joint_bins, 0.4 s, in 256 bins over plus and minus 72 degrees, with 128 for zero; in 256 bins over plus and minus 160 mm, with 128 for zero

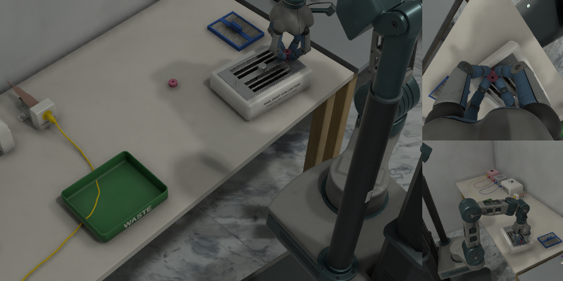R joints 59 -65 -1 113 0 68 -94, 455 -111 80, 1 0 -100, -17 99 0, 18, tips 0 -19 157, 19 0 157, 0 18 157, -18 0 157. Torso joints 419. Camera -535 851 1290, 53 -39 -75, -58 -81 1

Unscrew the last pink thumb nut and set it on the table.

131 124 130 125 128 129 55 5 128 128 128 128 129 128 127 129 129 128 129 128 128
